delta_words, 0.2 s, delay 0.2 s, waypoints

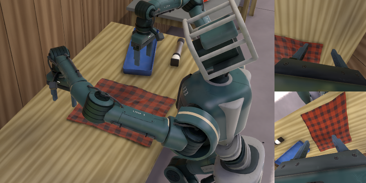R 40 837 1282, 0 100 0, -56 0 -83, 76. L -267 955 1147, -1 100 -1, -91 0 41, 78. Base. Camera 1093, 1 62 79, 100 -2 0

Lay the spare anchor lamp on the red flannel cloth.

R right 40 down 24 away 85 cw 15 close 6 L right 0 tipaway 0 close 42 B500500500
